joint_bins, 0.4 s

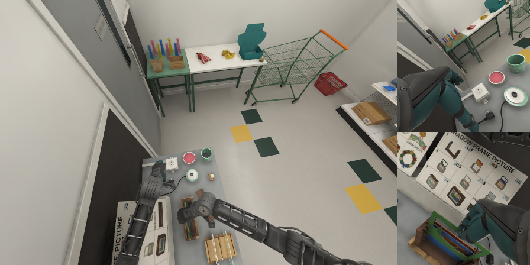R joints -3 20 -54 102 43 -59 -51, 200 59 223, -9 4 -100, -12 99 5, 0, tips 15 37 124, 21 51 126, 4 50 125, -13 48 122. L joints -10 11 -21 113 -9 -66 26, 437 144 302, 0 0 -100, -100 0 0, 96, tips 15 12 123, 21 -106 124, 4 -106 125, -13 -107 122. Torso joints 768. Base. Camera 226 -13 1066, 50 -9 -86, -19 -98 0

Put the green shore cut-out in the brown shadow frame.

130 120 126 93 138 148 106 1 128 128 128 128 128 128 128 128 128 128 128 128 128 128 128 128 128 128 128 255 128 128 128 128 128 128 128 128 128 128 128 128 128 128 128 128
